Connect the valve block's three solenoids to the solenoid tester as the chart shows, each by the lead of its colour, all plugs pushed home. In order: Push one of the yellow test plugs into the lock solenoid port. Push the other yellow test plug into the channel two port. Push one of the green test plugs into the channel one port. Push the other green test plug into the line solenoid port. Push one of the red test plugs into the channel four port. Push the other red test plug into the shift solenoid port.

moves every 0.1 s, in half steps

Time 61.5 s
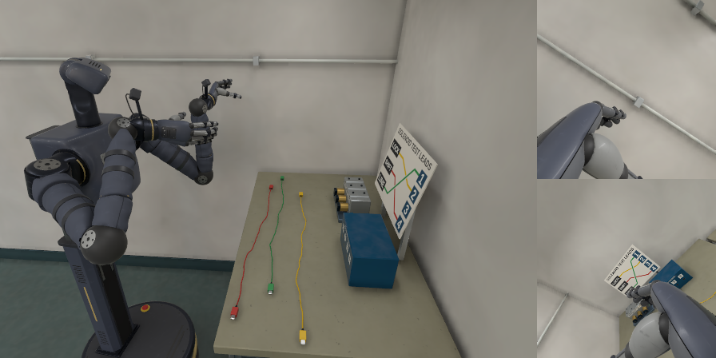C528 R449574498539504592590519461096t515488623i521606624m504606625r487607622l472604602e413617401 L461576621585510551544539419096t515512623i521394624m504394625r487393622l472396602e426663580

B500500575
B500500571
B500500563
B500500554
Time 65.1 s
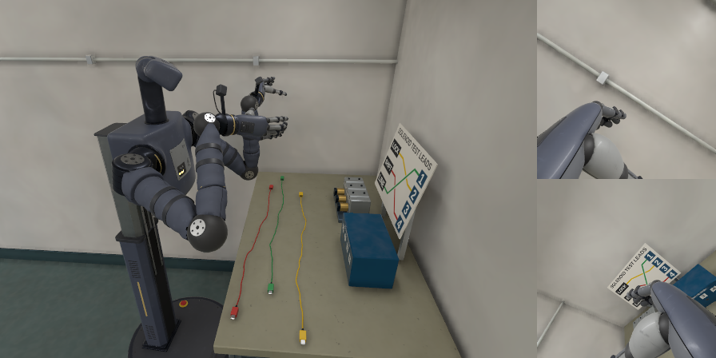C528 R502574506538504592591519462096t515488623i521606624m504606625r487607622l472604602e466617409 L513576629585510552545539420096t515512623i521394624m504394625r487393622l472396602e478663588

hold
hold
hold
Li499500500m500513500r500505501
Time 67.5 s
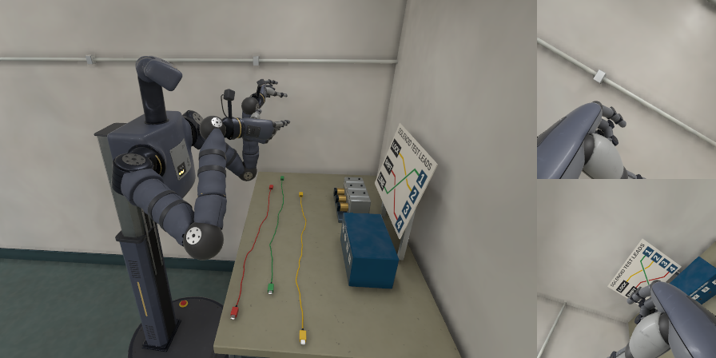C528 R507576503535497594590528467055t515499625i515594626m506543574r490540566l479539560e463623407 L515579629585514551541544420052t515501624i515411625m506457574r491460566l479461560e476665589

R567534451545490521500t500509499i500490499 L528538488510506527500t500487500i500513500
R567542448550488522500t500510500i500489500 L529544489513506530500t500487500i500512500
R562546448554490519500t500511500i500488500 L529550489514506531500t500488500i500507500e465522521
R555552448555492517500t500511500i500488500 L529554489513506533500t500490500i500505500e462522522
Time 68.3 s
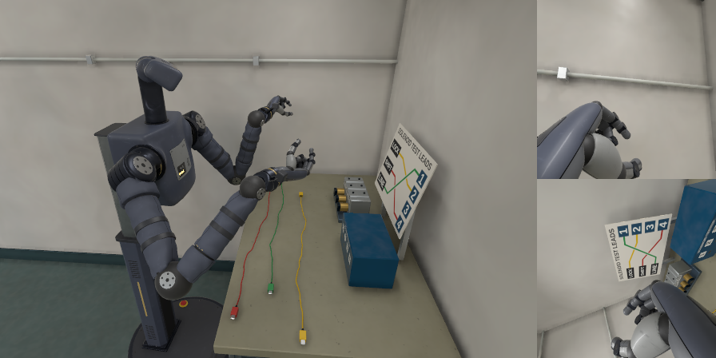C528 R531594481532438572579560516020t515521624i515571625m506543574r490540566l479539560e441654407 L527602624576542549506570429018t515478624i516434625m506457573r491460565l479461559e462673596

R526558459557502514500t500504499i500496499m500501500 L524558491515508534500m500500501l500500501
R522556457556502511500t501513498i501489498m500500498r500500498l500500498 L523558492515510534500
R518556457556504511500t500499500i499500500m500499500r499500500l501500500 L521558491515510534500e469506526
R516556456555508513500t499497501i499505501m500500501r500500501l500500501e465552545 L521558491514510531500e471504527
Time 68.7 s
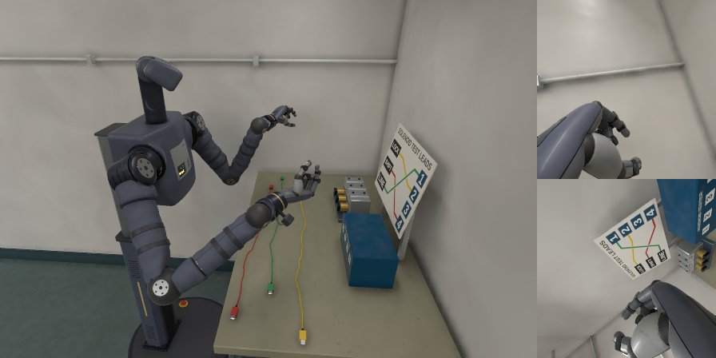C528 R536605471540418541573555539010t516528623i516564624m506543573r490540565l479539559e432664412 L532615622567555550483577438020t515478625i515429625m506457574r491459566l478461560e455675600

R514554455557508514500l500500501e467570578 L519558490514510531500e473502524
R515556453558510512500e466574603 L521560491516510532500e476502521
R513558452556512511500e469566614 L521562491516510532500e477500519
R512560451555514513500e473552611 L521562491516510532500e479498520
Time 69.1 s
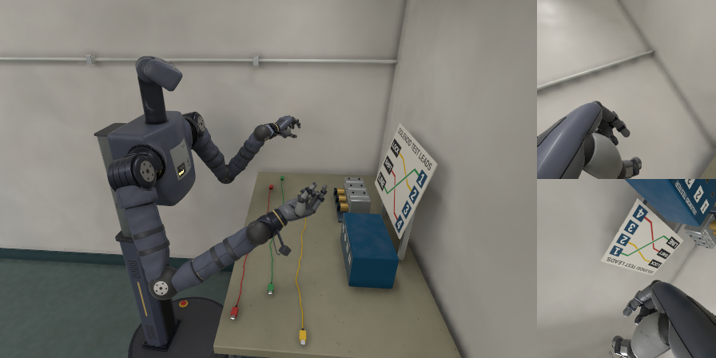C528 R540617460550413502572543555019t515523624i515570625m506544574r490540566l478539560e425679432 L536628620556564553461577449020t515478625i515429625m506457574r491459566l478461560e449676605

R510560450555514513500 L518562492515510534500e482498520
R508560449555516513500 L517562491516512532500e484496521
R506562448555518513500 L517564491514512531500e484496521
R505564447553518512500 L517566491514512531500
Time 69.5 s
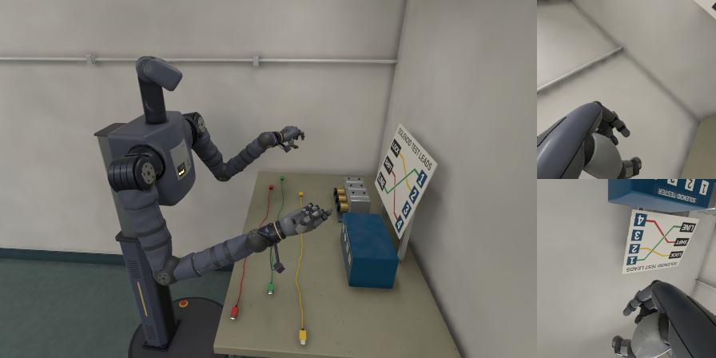C528 R542631447556426463575527560019t515523624i515570625m506544574r490540566l479539560e421685452 L540642619544570556439569462020t515478625i515429625m506457574r491459566l478461560e446675609

R504568449552518514500 L517566491514512531500
R503572451554520515500e494504538 L515568490514514531500
R500572452555522513500e496502516 L513566489514514531500
R496574454553522512500e498500492 L512568491515514530500
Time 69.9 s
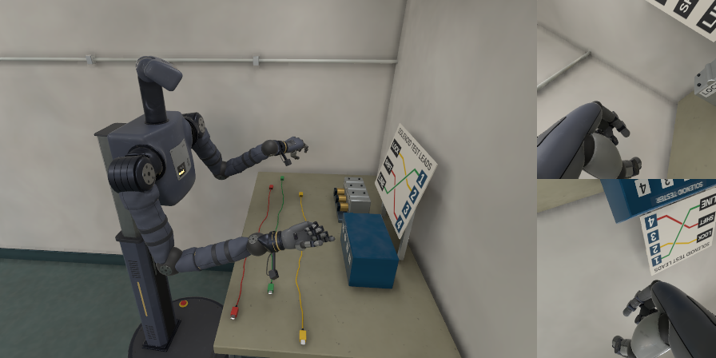C528 R542647435555453431582512557019t515523624i515570625m506544574r490540566l479539560e420686462 L542657617533573561421556475020t515478625i515429625m506457574r491459566l478461560e443674612

R494572455551522511500e498500471 L509568492515512530500
R491576456552522514500e501498466 L508568491515512530500
R488576461552524514500e506496465 L507566492514514529500
R486576464551526511500e509494464 L504568493514514529500
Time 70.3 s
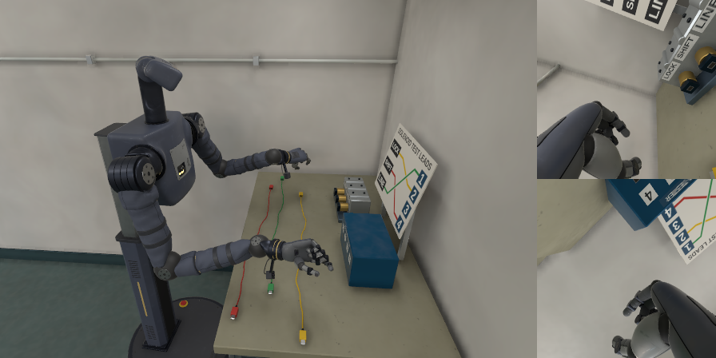C528 R540665425544489411590500544019t515523624i515570625m506544574r490540566l479539560e420686455 L544671615523571566409540489020t515478625i515429625m506457574r491459566l478461560e443673615

R484576468551526511500e512494463 L501570494514514529500
R480576470551526511500e514492464 L501570494512514528500
R477574475550526513500e514490464 L499566495513514526500
R477572480549528512500e516488463 L499562495511514525500
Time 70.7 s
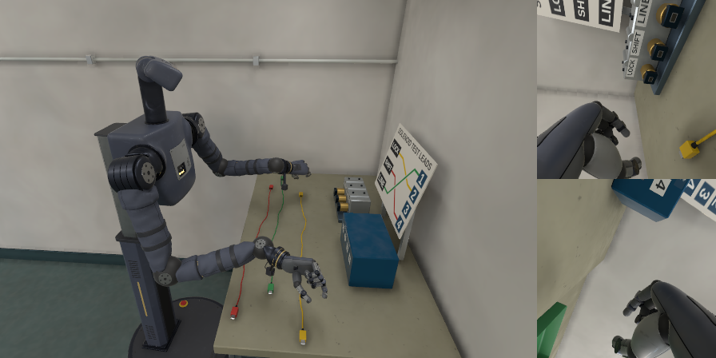C528 R535682418526526407597495525019t515523624i515570625m506544574r490540566l479539560e422684447 L544686614515568571402521502020t515478625i515429625m506457574r491459566l478461560e442672616

R475566483547528511500e518488464 L496556495510512522500
R476558489545526510500e515490469 L496548495508510518500
R478550494539522508500e512496491 L498542496507508516500
R480540495533520507500e510498503 L498536496505508515500
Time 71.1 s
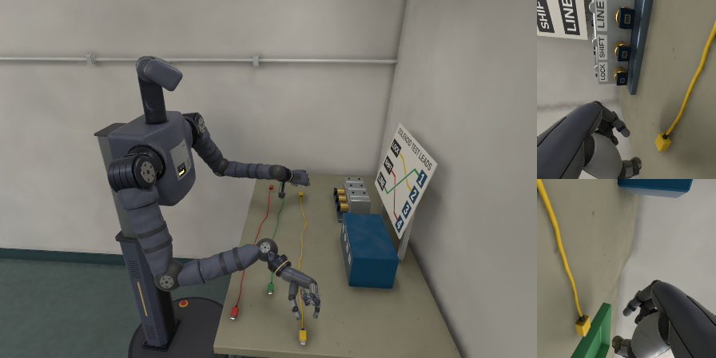C528 R530697416506556417600497505019t515523624i515570625m506544574r490540566l479539560e425682442 L543697614511565575401505510020t515478625i515429625m506457574r491459566l478461560e443672617

R483530497525516505500e509498501 L498528496505506512500
R492514498514508503500 L498514499
R498504499
hold
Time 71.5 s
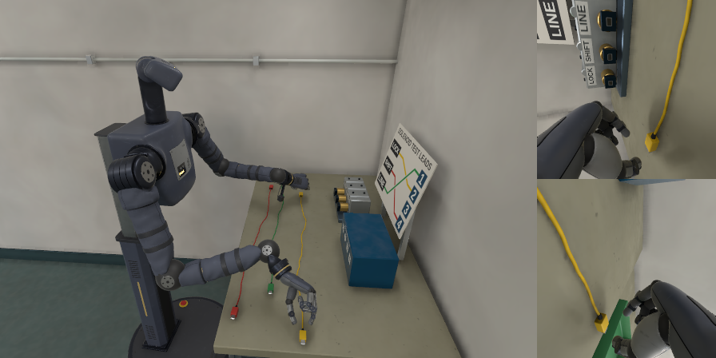C528 R527701416498565424600500498019t515523624i515570625m506544574r490540566l479539560e426682442 L543701613510564576401500513020t515478625i515429625m506457574r491459566l478461560e443672616

hold
R500506493498504499500 L503508506500498500500
R502516485498508499500 L506516510500494500500
R503524486500508500500 L507524508500494500500
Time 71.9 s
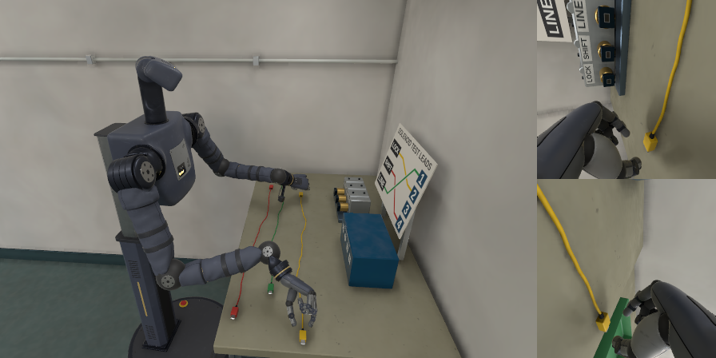C528 R527702414496565424600500495019t515523624i515570625m506544574r490540566l479539560e427682442 L543702615508564576401500511020t515478625i515429625m506457574r491459566l478461560e443672616

R504530489500506500500 L505530507500496500500
R501528494 L501530505500496500500
R499526497 L499526502
R498520499e497498494 L500522500
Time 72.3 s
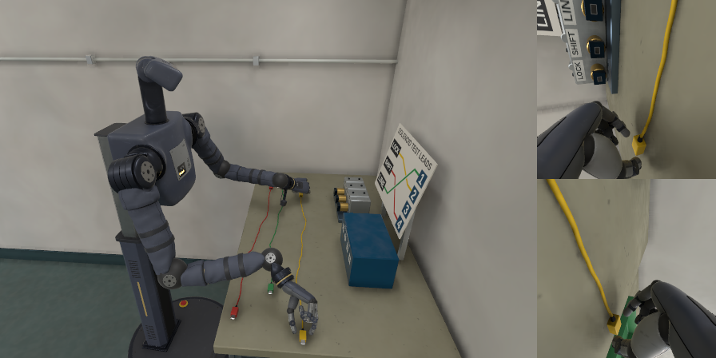C528 R528708413494565424600500492019t515523624i515570625m506544574r490540566l479539560e427682443 L544708616506564576400500508020t515478625i515429625m506457574r491459566l478461560e444674614

R500516500e498496487 L500516500
Re501498491 L500508500
R500504500
hold
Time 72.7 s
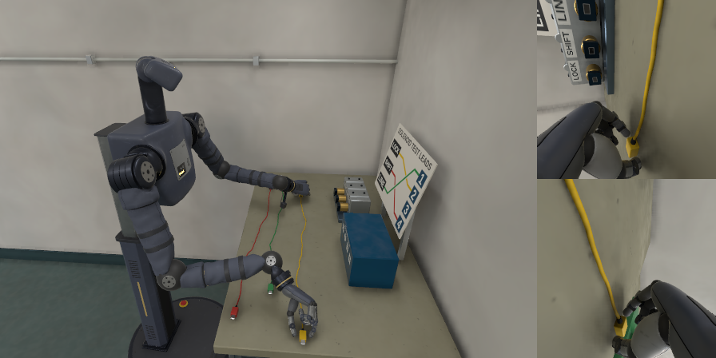C528 R528711413494565424600500492019t515523624i515570625m506544574r490540566l479539560e427682441 L544711616506564576400500508020t515478625i515429625m506457574r491459566l478461560e443674613

hold
Rt500505500i500495500 L500500500t500494500i500505500
L500502500
R500502500t500505500i500495500 Lt500495500i500505500
Rt500504500i500495500 L498502499t500495500i500505500
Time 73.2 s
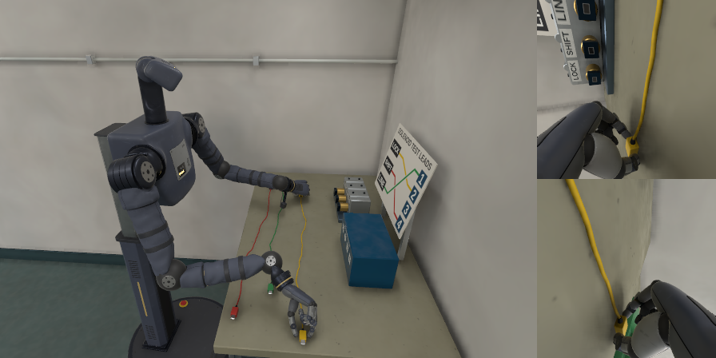C528 R528711413494565424600500492012t515528624i515566626m506544574r490540566l479539560e427682441 L544711616506564576400500508012t515472625i515434625m506457574r491459566l478461560e443674613

Rt500504500i500495500 Lt500496500i500505500
Rt500504500i500494500 Lt499496500i500505500
Rt500501500i500498500 L500500500t500499500i500502500
Rt501507498i501492497m500500499r500500499l500500499 Lt500493498i501508498m500500499r500500499l500500499
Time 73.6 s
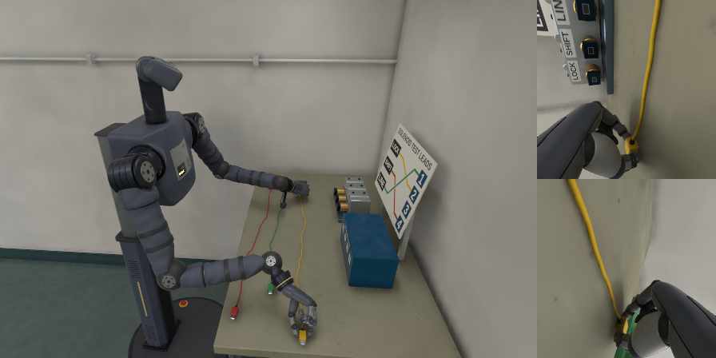C528 R528711413494565424600500492008t515530625i515562626m506544574r490540566l479539560e427682441 L544711616506564576400500508008t515470625i515437626m506457574r491459566l478461560e443674613

Rt502514496i503486495m500500497r500500497l501500497 Lt501486495i502514495m500500497r499500497l501500497
R500498500t502518494i503483493 L500498500500502500500t502482493i503518493m500500497
R506482501500496500500m500500497r500500497l501501497 L505482499500506500500m500500497r500500497l501499497
R513462505500488500500t502518494i503483494m500500497r500500497 L513462498500512500500t502481494m500500497r500500497
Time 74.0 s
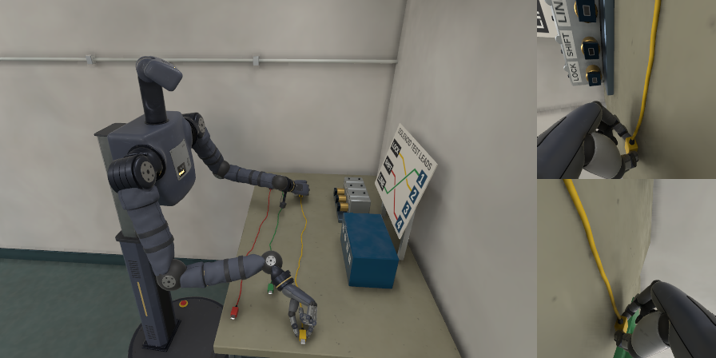C528 R528710413495565424600500493006t515531624i516561625m506544571r490540563l479540556e427681441 L544710615507564576400500510006t515468624i515439625m506457571r490459563l479460556e443674614

R517448514500480500500i503483494m500500497r500500497l500500498 L518446497500518500500m500500497l500500498
R520444525500474500500m500500497r500500497l500500498 L520442498500526500500m500500497r500500497l500500498
R521444540500468500500 L523446497500532500500
R522450550500464500500m500500497r500501497l500501498 L523452497500536500500t502482494m500500497r500499497l500499498
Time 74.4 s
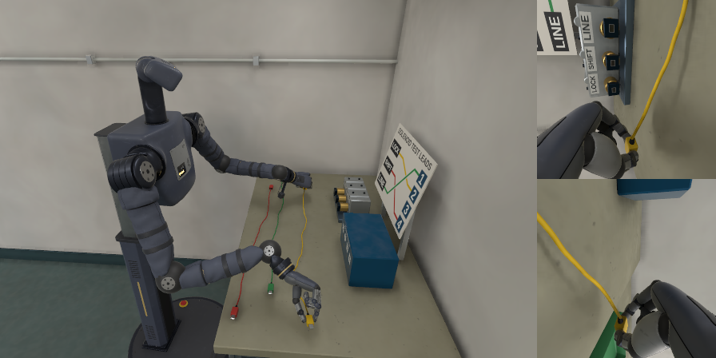C528 R533698418509565424599500512006t515532624i516561625m506544568r490540560l479540554e428680437 L549698615521564574404500528006t515468624i515439625m506456567r490460560l479460554e444668621

R523460557500462500500 L521460496500536500500
R523466561500462500500m500500497l500501498 L518466497500536500500m500500497r500499498l500499498
R522472563502462501500m500500497r499501499 L516474496500538500500
R519478564502462501500 L516478496498538499500
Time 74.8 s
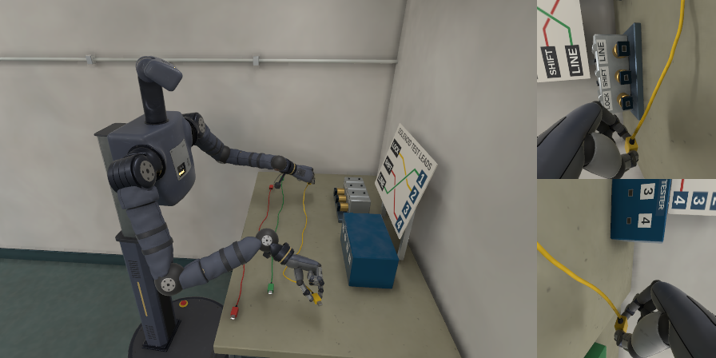C528 R538691431530565430592500539006t515532624i516561625m506544564r490541557l478541552e429678433 L554691613540564566415499553006t515468624i515439625m507456564r490458557l478459552e444659631

R519482568500462500500 L516482496497538501500m500499499r499499499
R520484569501462498500m500501499r500501499 L516484496499538502500
R519488571503462499500 L516488496500538500500
R518492573502462501500 L516490496498538499500
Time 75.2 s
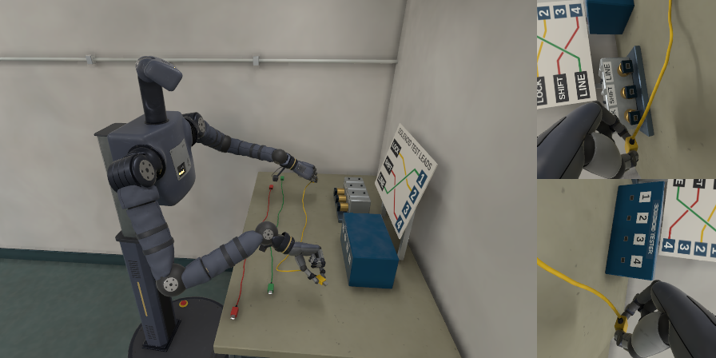C528 R543687447548565441578500563006t515532624i516561625m507545562r490542556l478541551e432676430 L558688612557564552433499574006t515468624i515439625m507455563r490458556l478459551e445648640

R520494574500462500500 L516492496498538499500
R522496575500464500500 L515496497500536500500
R520498566502468501500 L513498498499532502500
R517500558502472501500 L511500497499528502500
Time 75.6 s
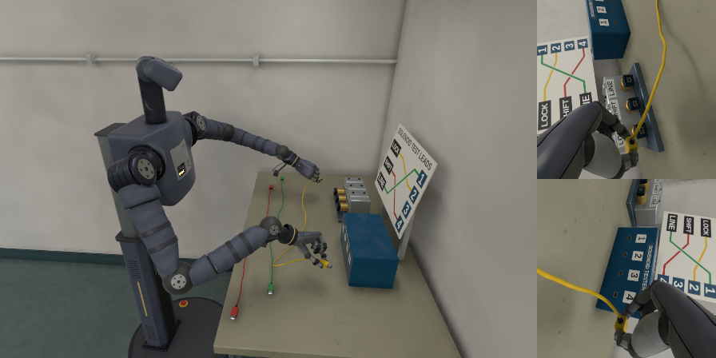C528 R548686463561565455559501581006t515532624i516561625m507545562r490542556l478541551e437673429 L562687610568564535454499589006t515468624i515439625m507455563r489458556l478459551e449635645

R517502551501474498500 L510500499500524500500
R515502550501476498500 L509502501500522500500
R513502549500476500500 L509500501499522502500
R513502549502478501500 L509502496499522502500
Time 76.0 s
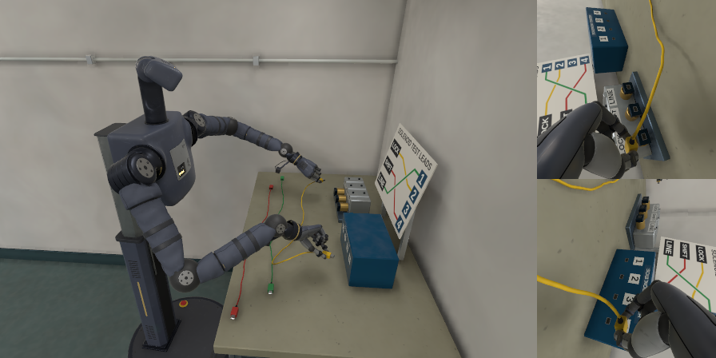C528 R551687475569565467543501590006t515532624i516561625m507545562r490542556l478541551e443670429 L564687610573564524470499595006t515468624i515439625m507455563r489458556l478459551e452629646

R520504558502474501500 L511504493498526499500
R527508573500468500500 L515508495498532499500
R531510582500466500500 L516510496500534500500e522536473
R530512580502470501500 L517512494500532500500e530528471
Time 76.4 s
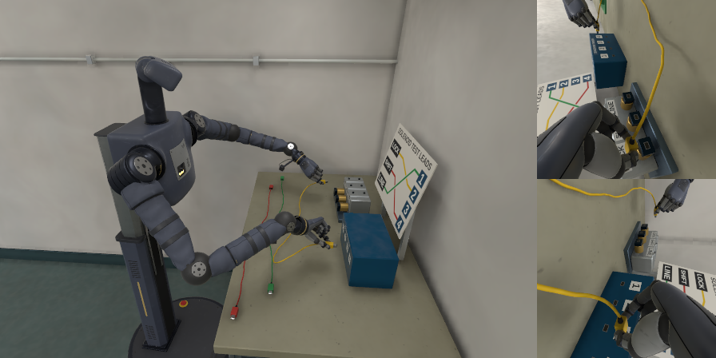C528 R557688490574565482523501597006t515532624i516561625m507545562r490542556l478541551e452665432 L567688608576565507491500600006t515468624i515439625m507455563r489458556l478459551e455636642

R528512567502476501500 L515512495500528500500
R523512552501482498500 L512512495500522500500
R515508534501488498500 L507508495500514500500
R505504515t503517494r500501499 L504504498500506500500
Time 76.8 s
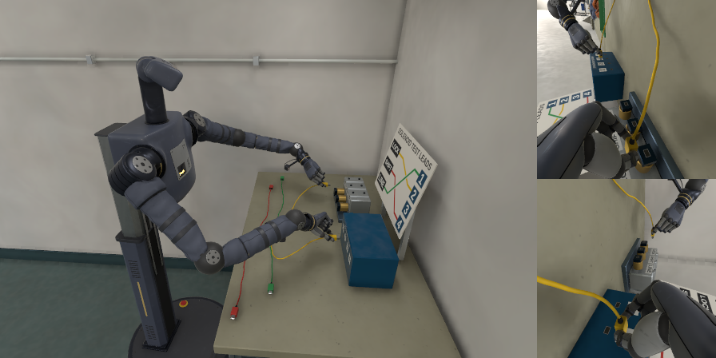C528 R562691502576565493509500600006t515532624i516561625m507545562r490542556l478541551e459661438 L570691607576565494507500600006t515468624i515439625m507455563r489458556l478459551e461641636

L500500500
R498498499
hold
hold
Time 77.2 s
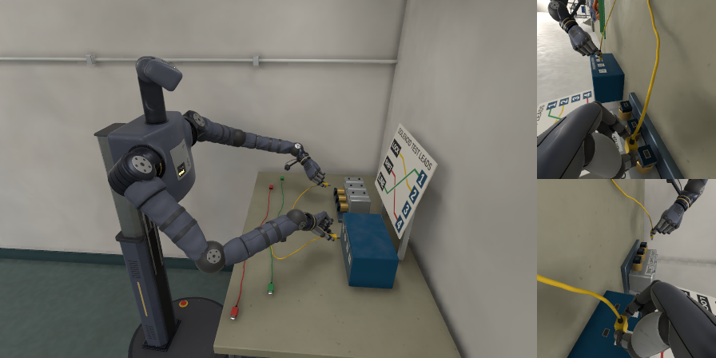C528 R562691503576565494508500600006t516532624i516561625m507545562r490543556l478541551e459661438 L570691607576565494508500600006t515468624i515439625m507455563r489458556l478459551e461641636

hold
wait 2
R501510498 L501510498
R503522499 L504520498
R506530501 L507528500500502500500
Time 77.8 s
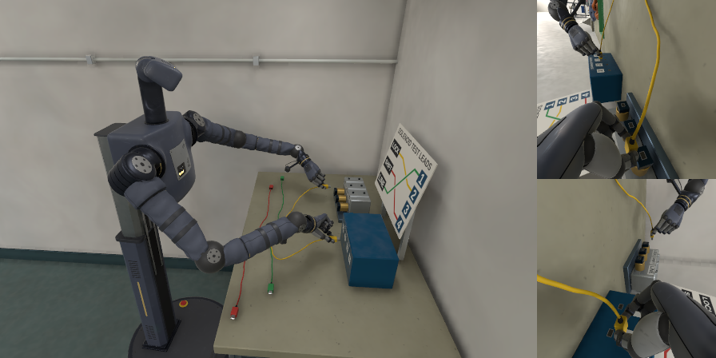C528 R562694502576565494508500600006t516532624i516561625m507545562r490543556l478541551e459661439 L571694607576565494508500600006t515468624i515439625m507455563r489458556l478459551e462642635

R509530501 L509530501
R507526500 L510528499
R508522498 L510524499
R508516498 L510516499
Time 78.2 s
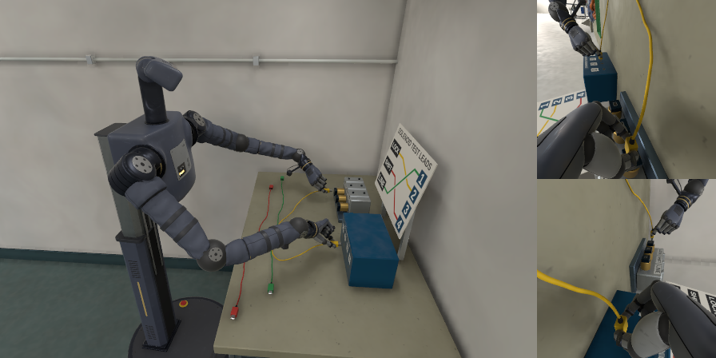C528 R564700502576565494508500600006t516532624i516561625m507545562r490543556l478541551e460662441 L573700607576564493509500600006t515468624i515439625m507455563r489458556l478459551e465645630

R510508499 L508510498
L505504499
hold
R500500500
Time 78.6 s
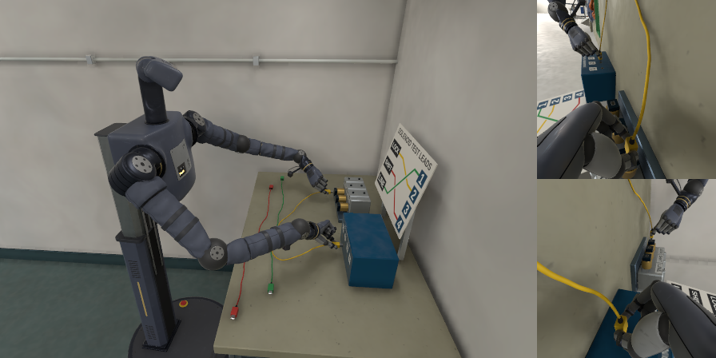C528 R566700502576565494508500600006t516532624i516561625m507545562r490543556l478541551e461661442 L574701607576565493509500600006t515468624i515439625m507455563r489458556l478459551e467646629

hold
hold
hold
R502500501 L503500499
R506500501 L506500501
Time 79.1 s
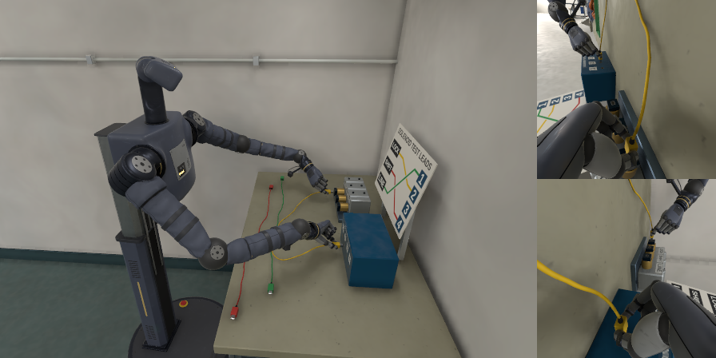C528 R566700502576565494508500600006t516532624i516561625m507545562r490543556l478541551e461661442 L574701607576564494509500600006t515468624i515439625m507455563r489458556l478459551e467646628

R509500501 L509498501
R510500499 L509500501
R508500498 L510500499
R508498498 L510498499
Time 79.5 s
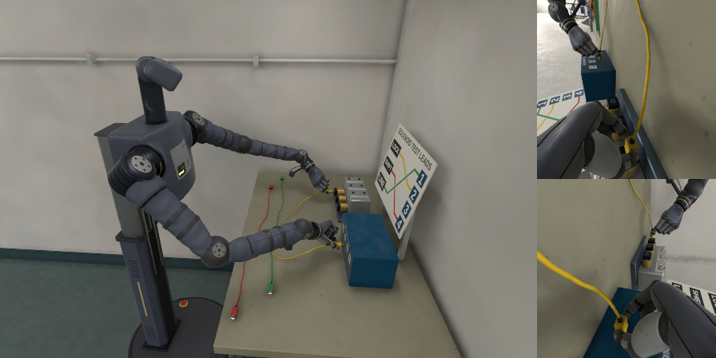C528 R568700502576565494508500600006t516532624i516561625m507545562r490543556l478541551e462660443 L576701607576565493509500600006t516468624i515439625m507455563r489458556l478459551e469646626

R508500498
L505500499
R505500499
hold
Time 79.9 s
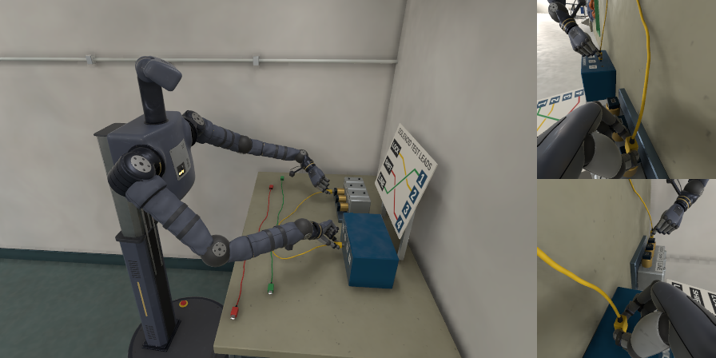C528 R568700502576565494508500600006t517532624i516561625m507545562r490543556l478541551e463660443 L576700607576565493509500600006t516468624i515439625m507455563r489458556l478459551e470646626

hold
R506500497498498499500t501520493i503479492m500500501 L506500501501500498500t502479493i504521492
R506500497497496501500t502528489i504472487 L509500501503502499500t503471488i505528487
R510500494495494501500t502529488i505471486 L512500502504506500500t503470488i505529487
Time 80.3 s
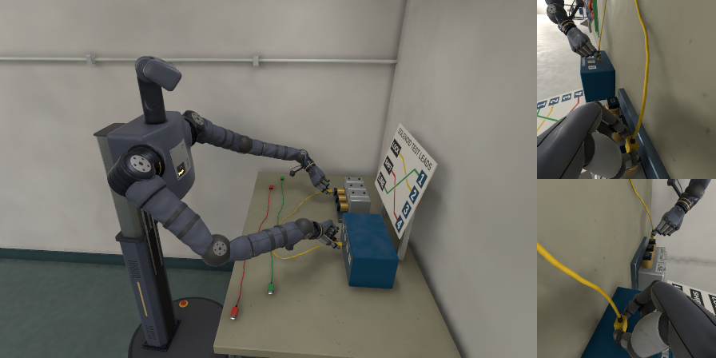C528 R568700502576565494506501600006t517532624i517561625m507545563r490543556l478541551e463659443 L577700607576565493510498599006t517467624i517439625m507455563r489458556l478459551e470646626

R516502493495492501500 L515500502505508499500i504529486r500499499
R518502492495490501500i504471486 L517502503505510499500
R516500493494490499500 L519500504507510500500
R518500492494492499500 L520500502507508500500
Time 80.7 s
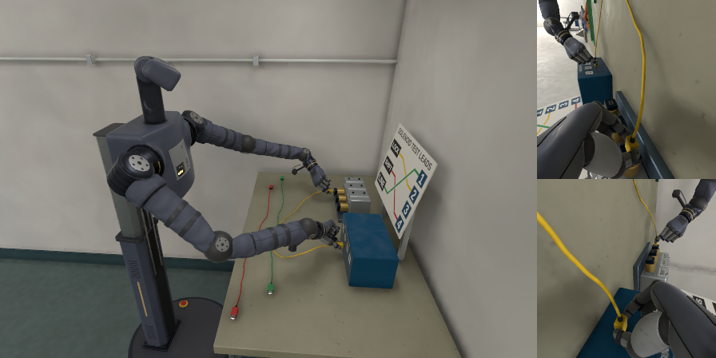C528 R569700502576565497499506600005t518533624i516561625m507545563r490543556l478541551e466656444 L578700607576565490518494598005t518467624i516439625m507455563r490457556l478459551e475644622

R521502491493492500500 L521502503505506499500
R522502490493492500500 L525502505505506499500
R525504489496494500500 L528502504505506499500
R528504488496496500500 L528502504505504499500
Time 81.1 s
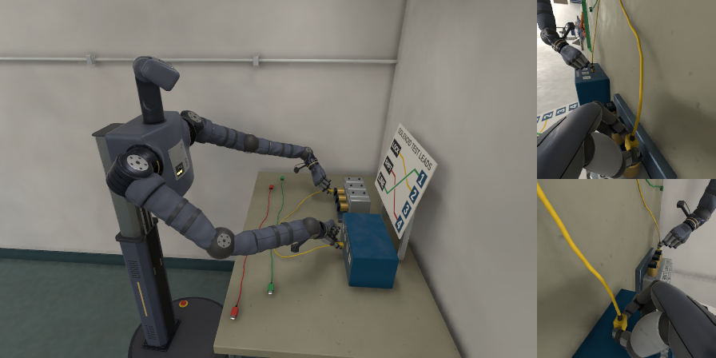C528 R570700501575566499493509599005t520533624i517561625m507545563r490543556l478541551e468654445 L579700608575565488524490597004t519465624i516437625m507455563r490457556l478459551e480642618

R529504489496496500500t498528488i505470486m500500499 L529502503505504499500
R529504489 L529504503
R527502490 L527502502
R527502490
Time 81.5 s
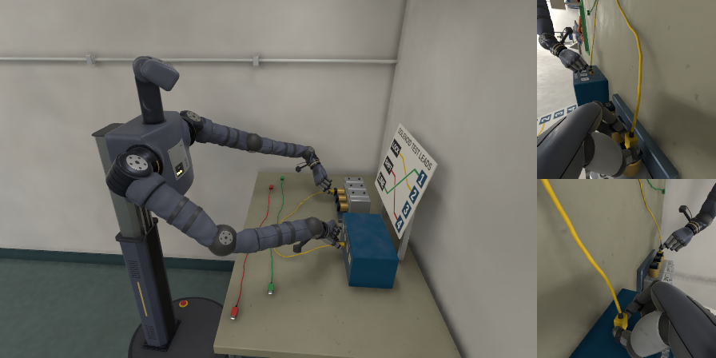C528 R571700501575566500491511599004t520535623i515562625m507545562r490543556l478541551e469653447 L580700608575565487526489596002t521462623i515434626m507455563r490457556l478459551e484640614

hold
hold
R519502490t499514495i503483494 L518504501t499488495i503518494
R511502493t499500500i500499500 L512504500t499500500i500501500
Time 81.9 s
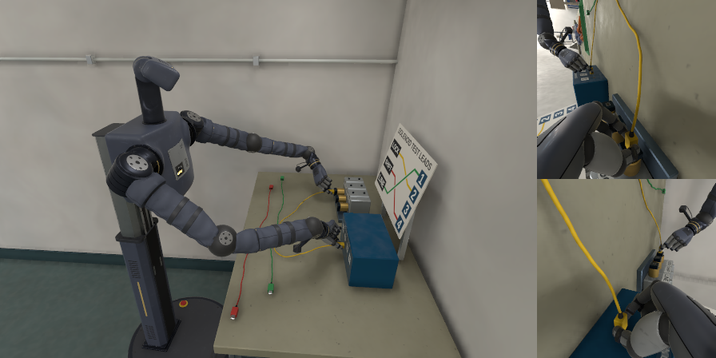C528 R571700501575566500491511599004t520535623i515564626m507545562r490543556l478541551e469653447 L580700608575565488526489596003t521462623i516433626m507455563r490457556l478459551e484640614

R506504497t500498500i500501500 L505504499t500502500i500499500
R500504500t500497500i500501499 L499504495t499503501i499499500
R495502501t500496500i500502499 L494502494t499504500i500497500
R490498501t498492501i500506500m500500502r500499502l500499502 L490496497498498499500t498510500i500494499m500501503r500501502l500501502
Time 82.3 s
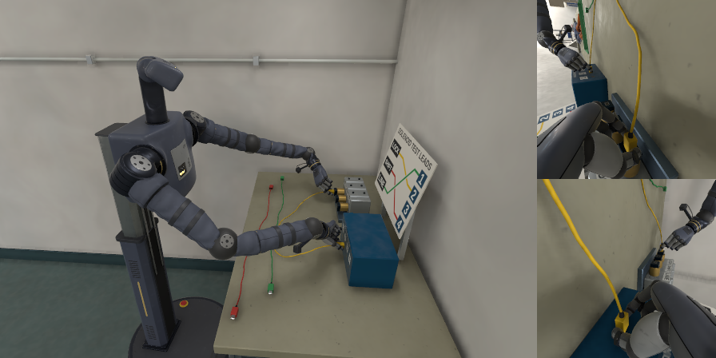C528 R571700501576565499492511599010t520531623i515567625m507545562r490543556l478541551e468654445 L580700607575565488525488596010t521468623i515430626m507455563r490457556l478459551e480642619

R480486498500508500500t497492501m500499506r500497503l500499504 L481486501499490497500t496511500i500497499m500500506r501503503l500501504
R470476497500518500500t496494501i500503500m500500507r500498506l500499503 L472476509499482497500t495509501m500500506r500501505l500501503e434500571
R458470497501526498500m500500506r500499504l501499505 L459470520498474499500i500501500m500500506r500501503l501501505
R450472490501532498500t498498500m500499505 L452470523498468499500t498501500m500501505r500500502l501501504
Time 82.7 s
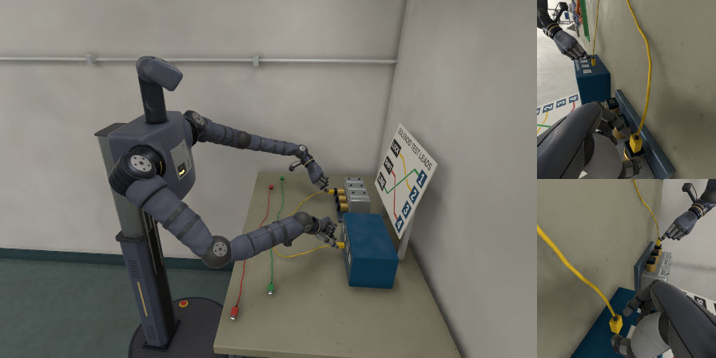C528 R564695500575565488506511599019t516524624i515571625m507545570r490540562l478539557e464657439 L573696610577564500509489599021t516478624i515428625m507456571r490459561l478460557e467642631

R446476481503534499500m500500502r500500502l501499504 L449476528498466496500t499500500r500500502l501501504
R446480474504536498500t499499500m500500502r500500502l500500502 L450480531498466496500r500500502l500500502
R447484472504538498500m500500502r500500502 L452484535497464498500m500500501r500500502
R447488472503538499500r500500502 L453488538497464498500r500500502
